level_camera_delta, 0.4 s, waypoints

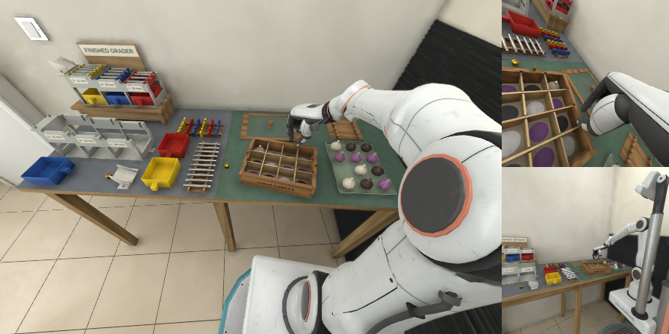R 179 507 563, -5 100 8, -51 -10 86, 4, tips 21 48 176, 23 84 178, 9 62 104, -14 58 92, -31 56 81. Base. Camera 614, 0 77 64, 100 0 0

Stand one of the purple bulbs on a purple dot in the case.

R656501488499500499501t501501500i500500500m500500502r500499501l501499503 B500500500
